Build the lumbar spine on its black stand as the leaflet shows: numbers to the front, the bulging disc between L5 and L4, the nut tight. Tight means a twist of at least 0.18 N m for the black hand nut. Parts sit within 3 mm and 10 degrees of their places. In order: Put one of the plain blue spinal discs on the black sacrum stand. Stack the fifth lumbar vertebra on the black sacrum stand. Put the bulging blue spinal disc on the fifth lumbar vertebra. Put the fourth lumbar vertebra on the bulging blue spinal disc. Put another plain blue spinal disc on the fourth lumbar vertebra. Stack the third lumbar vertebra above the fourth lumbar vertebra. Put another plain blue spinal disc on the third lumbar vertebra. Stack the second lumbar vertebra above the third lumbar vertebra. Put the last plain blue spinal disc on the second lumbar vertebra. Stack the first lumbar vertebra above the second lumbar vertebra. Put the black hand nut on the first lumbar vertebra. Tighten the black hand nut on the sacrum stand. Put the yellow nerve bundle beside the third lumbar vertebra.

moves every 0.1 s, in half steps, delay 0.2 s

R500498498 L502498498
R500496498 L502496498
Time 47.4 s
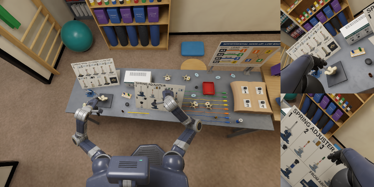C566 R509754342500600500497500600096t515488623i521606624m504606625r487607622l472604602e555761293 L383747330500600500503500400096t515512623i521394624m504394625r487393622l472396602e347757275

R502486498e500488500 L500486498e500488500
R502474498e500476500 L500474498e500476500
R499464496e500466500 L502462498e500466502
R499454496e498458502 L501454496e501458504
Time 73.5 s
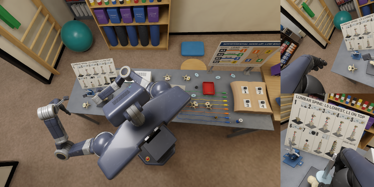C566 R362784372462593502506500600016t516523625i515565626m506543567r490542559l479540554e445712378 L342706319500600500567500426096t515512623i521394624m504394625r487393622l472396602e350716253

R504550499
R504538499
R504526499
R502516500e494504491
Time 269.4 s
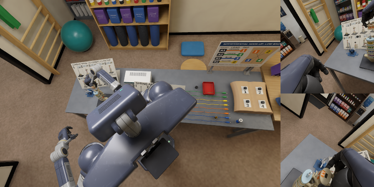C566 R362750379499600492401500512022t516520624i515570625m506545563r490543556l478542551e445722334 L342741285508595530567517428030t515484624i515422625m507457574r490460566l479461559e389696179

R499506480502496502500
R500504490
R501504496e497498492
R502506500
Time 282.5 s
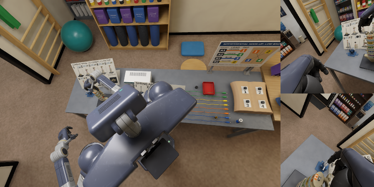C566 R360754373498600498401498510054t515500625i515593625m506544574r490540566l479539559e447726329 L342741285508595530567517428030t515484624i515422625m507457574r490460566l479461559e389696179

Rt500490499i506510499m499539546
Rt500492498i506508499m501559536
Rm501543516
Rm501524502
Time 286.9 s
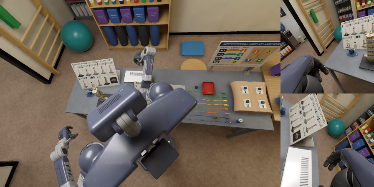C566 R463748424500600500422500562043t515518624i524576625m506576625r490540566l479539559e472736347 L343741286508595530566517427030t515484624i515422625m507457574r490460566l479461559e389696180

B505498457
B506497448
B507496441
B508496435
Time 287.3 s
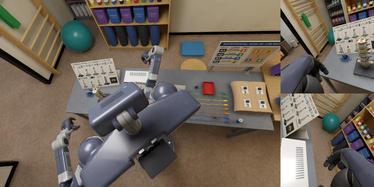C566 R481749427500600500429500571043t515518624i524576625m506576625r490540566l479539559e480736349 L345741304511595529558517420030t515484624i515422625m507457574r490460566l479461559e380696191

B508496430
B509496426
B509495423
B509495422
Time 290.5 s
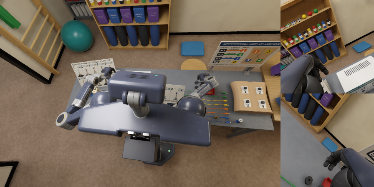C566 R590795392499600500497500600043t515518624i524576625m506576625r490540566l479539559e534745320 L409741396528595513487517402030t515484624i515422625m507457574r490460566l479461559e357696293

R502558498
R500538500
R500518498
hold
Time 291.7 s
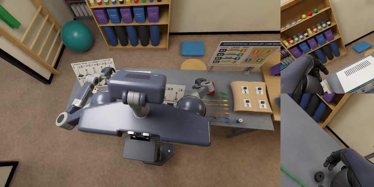C566 R590815394500600500496500600043t515518624i524576625m506576625r490540566l479539559e537744322 L409741396528595513487517402030t515484624i515422625m507457574r490460566l479461559e357696293

R500524500
R500518500
R500512498
R500508498
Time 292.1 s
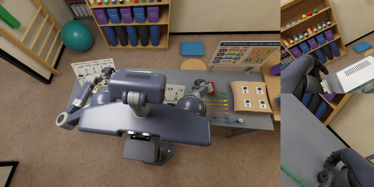C566 R591821395500600500495500600043t515518624i524576625m506576625r490540566l479539559e539742324 L409741396528595513487517402030t515484624i515422625m507457574r490460566l479461559e357696293

R502504498
hold
hold
hold
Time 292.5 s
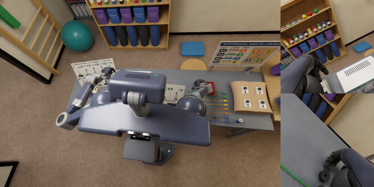C566 R591823395500600500496500600043t515518624i524576625m506576625r490540566l479539559e540742325 L409741396528595513487517402030t515484624i515422625m507457574r490460566l479461559e357696293

Rt500505500i500496500m500496500
hold
Ri500496500m500496500
Rt500503500i500496500m500496500
Rt500503500i500496500m500496500
Rt500503500i500496500m500496500
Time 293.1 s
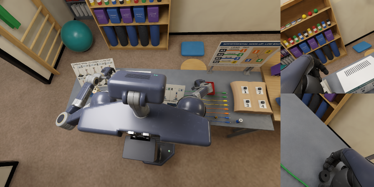C566 R591823395500600500496500600035t515522624i524572625m506571625r490540566l479539559e540742325 L409741396528595513487517402030t515484624i515422625m507457574r490460566l479461559e357696293

Rt500503500i500496500m500496500
Rt500504500i500496500m500496500
Ri500496500m500496500
Rt500504500i500496500m500496500
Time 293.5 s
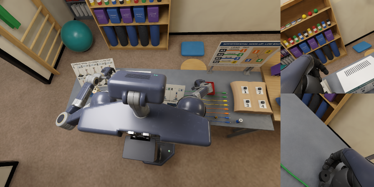C566 R591823395500600500496500600026t515526624i524567625m506566625r490540566l479539559e540742325 L409741396528595513487517402030t515484624i515422625m507457574r490460566l479461559e357696293

Rt500499500i500501500m500495500
Rt500504499i500499499m500499499
Rt501510498i499496499m500498499r500501498l500500498
Rr500500497
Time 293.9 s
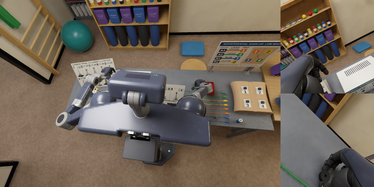C566 R591823395500600500496500600023t515526625i524565625m506563626r490540566l479539559e540742325 L409741396528595513487517402030t515484624i515422625m507457574r490460566l479461559e357696293

Rm500497499r500500497l501500497
Rt500509498i499495499m500495498r500500497
Rr500500497l501501498
Ri499494499r500500497l500500498
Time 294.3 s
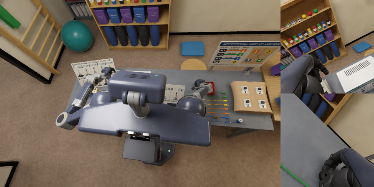C566 R591823395500600500496500600021t515528624i524565625m506564625r490540563l479539557e540742325 L409741396528595513487517402030t515484624i515422625m507457574r490460566l479461559e357696293

Rr500500497l500500498
R500494498t501510497l500500498
R500486498r500501497l500501498
R500472498500498500500m500495498l500501498
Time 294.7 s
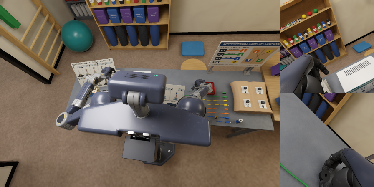C566 R591822395500600500496500600021t515528624i524565626m506563625r490540559l479540554e540742325 L409741396528595513487517402030t515484624i515422625m507457574r490460566l479461559e357696293

R502458498500494500500i499494498
R502440500500488500500t501511498r499501499l500501499
R500422500500482500500
R500408498500476500500t501512497m500494498r500501499
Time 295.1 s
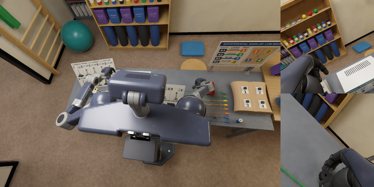C566 R591815395500600500492500600021t515528624i523564626m506563625r490541557l479541552e539743324 L409741396528595513487517402030t515484624i515422625m507457574r490460566l479461559e357696293

R500400498500472500500i499494498r500502499e508490521
R502394498500470502500
R500392498500468502500i499493498
R494396501498466500500
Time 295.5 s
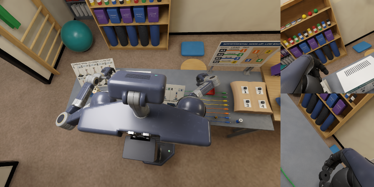C566 R590794395501600500473500596020t515528624i523564625m506563625r490543556l478542551e539742325 L409741396528595513487517402030t515484624i515422625m507457574r490460566l479461559e357696293

R482402503498464502500
R468412505500464502500
R455426510500464500500
R443438513498462500500
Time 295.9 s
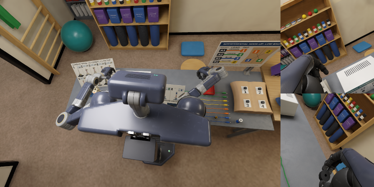C566 R587772396500600500449500586020t515528624i524564625m506563625r490543556l478542551e543738331 L410741396528595513487517402030t515484624i515422625m507457574r490460566l479461559e357696293

R434450515498462502500
R424458517500464502500e482486523
R418464518500464502500
R412472521500464502500
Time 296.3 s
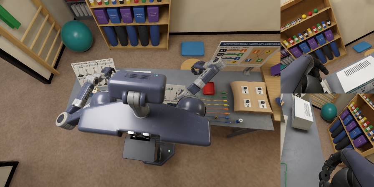C566 R574759399500600500427501568020t515528624i524564625m506563625r490543556l478542551e543734337 L409741396528595513487517402030t515484624i515422625m507457574r490460566l479461559e357696293

R408478521500464500500
R402482520500464500500
R400486521500464502500
R400490523500466502500
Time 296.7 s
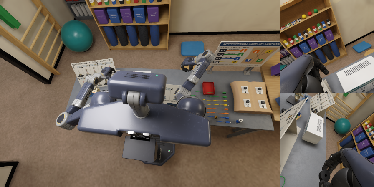C566 R554753404501600500411501545020t515528624i524564625m506563625r490543556l478542551e538732340 L409741396528595513487517402030t515484624i515422625m507457574r490460566l479461559e357696293

R400494523500466500500
R404496520500468500500
R414498518500474502500e469480519
R434498515500480502500
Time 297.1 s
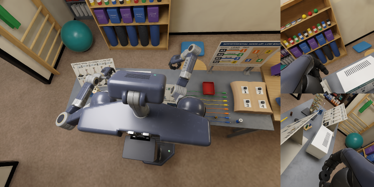C566 R531752410501600499402501520020t515528624i524564625m506563625r490543556l478542551e532730344 L409741396528595513487517402030t515484624i515422625m507457574r490460566l479461559e357696293

R453498510500484502500
R472498505502490502500
R490500500
hold
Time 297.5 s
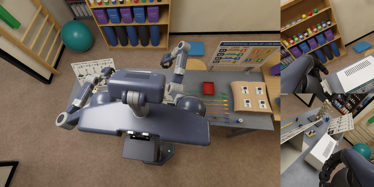C566 R517752413500600499400500505020t515528624i524564625m506563625r490543556l478542551e526726347 L409741396528595513487517402030t515484624i515422625m507457574r490460566l479461559e357696293

hold
hold
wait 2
B499504502
B496511507
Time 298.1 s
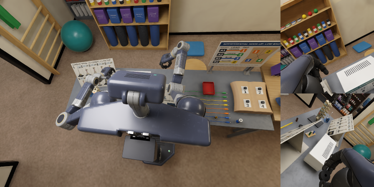C566 R516752414500600500400500505020t515528624i524564625m506563625r490543556l478542551e526726347 L409741396528595513487517402030t515484624i515422625m507457574r490460566l479461559e357696293

B494519512
B492527517
B489534522
B486540526
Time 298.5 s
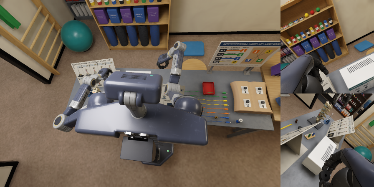C566 R508752413499600500400499502020t515528624i524564625m506563625r490543556l478542551e520726347 L401741393527595514489517402030t515484624i515422625m507457574r490460566l479461559e352696289

B485546529
B483551532
B482554535
B481556537
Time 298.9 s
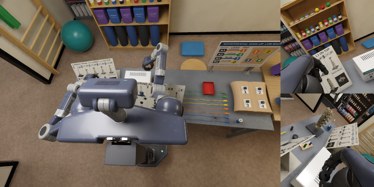C566 R476752412500600500400500494020t515528624i524564625m506563625r490543556l478542551e496726347 L372741382526595516497517402030t515484624i515422625m507457574r490460566l479461559e334696276

B480558538
B480559538
R503498495500500500500 B480559537
R504498497 B480558537
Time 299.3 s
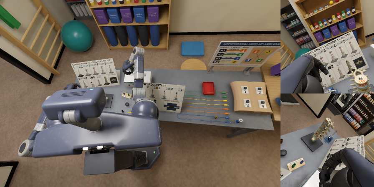C566 R434752405500600500402500482020t515528624i524564625m506563625r490543556l478542551e463726343 L334741364524595519509517402030t515484624i515422625m507457574r490460566l479461559e309696254

B481555536
B483551533
B484547530
B486542527
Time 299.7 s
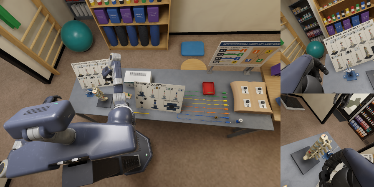C566 R394752393500600500404500471020t515528624i524564625m506563625r490543556l478542551e429726335 L299741341522595522520517404030t515484624i515422625m507457574r490460566l479461559e287696229

B489536523
B491529519
B493521514
B495514509
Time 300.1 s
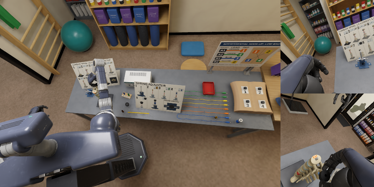C566 R367752383500600500407500464020t515528624i524564625m506563625r490543556l478542551e405726327 L276741323521595524527517405030t515484624i515422625m507457574r490460566l479461559e272696210

hold
hold
hold
hold
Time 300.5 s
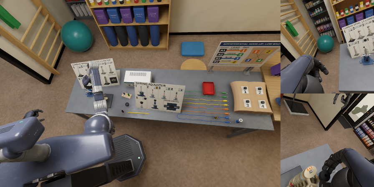C566 R359752379500600500408500462020t515528624i524564625m506563625r490543556l478542551e397726324 L270741318520595524530517406030t515484624i515422625m507457574r490460566l479461559e267696202

hold
hold
hold
hold
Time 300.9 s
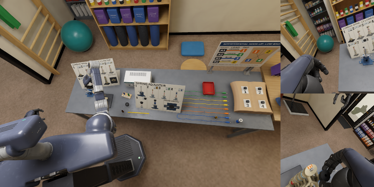C566 R360752380500600500408500462020t515528624i524564625m506563625r490543556l478542551e397726324 L271741318520595524529517406030t515484624i515422625m507457574r490460566l479461559e267696203

hold
R505500493 L504498499
R505500483
R506502473498500500500
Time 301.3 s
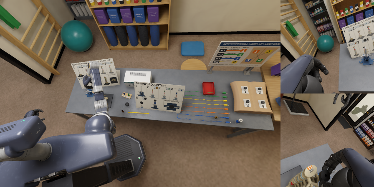C566 R360752379500600500408500462020t515528624i524564625m506563625r490543556l478542551e397726324 L271741318520595524530517406030t515484624i515422625m507457574r490460566l479461559e267696202

R507502468
R508504474
R505504483498500500500
R504506489
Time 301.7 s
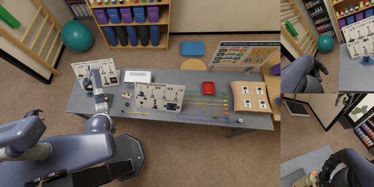C566 R361752374500600499408500462020t515528624i524564625m506563625r490543556l478542551e397729320 L271741318520595524529517406030t515484624i515422625m507457574r490460566l479461559e268696202

R503506495
R502506498
R502506498
R502506498
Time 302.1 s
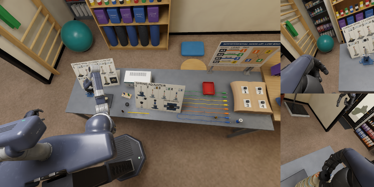C566 R361754372500600498408499462020t515528624i524564625m506563625r490543556l478542551e398731318 L271741318520595524529517406030t515484624i515422625m507457574r490460566l479461559e267696202

R504504497
R504504499
R504504499
hold
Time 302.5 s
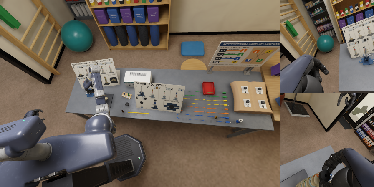C566 R361755372500600498408499462020t515528624i524564625m506563625r490543556l478542551e398731318 L271741318520595524529517406030t515484624i515422625m507457574r490460566l479461559e267696202

hold
hold
hold
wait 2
R504498499
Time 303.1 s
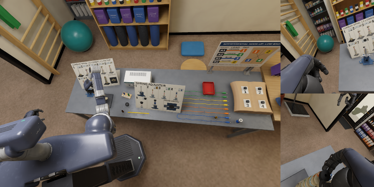C566 R361756372500600498408499462020t515528624i524564625m506563625r490543556l478542551e398731318 L271741318520595524529517406030t515484624i515422625m507457574r490460566l479461559e267696202

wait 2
Rt501509498i500495499m499496499
R504500499t500503500i500498500m500499500
Rt500499500i500501500m500501500
Rt500498500i499502500m501502500
Rt500497500i499503500m500503500
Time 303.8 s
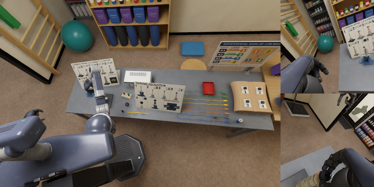C566 R361756372500600498408499462021t515528624i524565626m506564626r490543556l478542551e398731318 L271741318520595524529517406030t515484624i515422625m507457574r490460566l479461559e267696202

Rt500496500i500504500m500504500
Rt500496500i500504500m500506500r500498504l500499501
Rm500504500r500499503l501498505
Rr500498507l500499504
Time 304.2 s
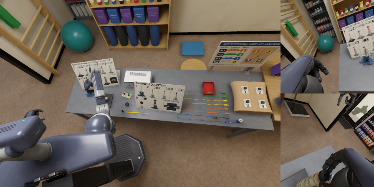C566 R361756372500600498408499462028t515525625i523569626m506568626r490543556l478542551e398731318 L271741318520595524529517406030t515484624i515422625m507457574r490460566l479461559e267696202

Rr500500504l500499503
Rr500500504l500500502
R504500497r500500502
Rr500500502l500500502
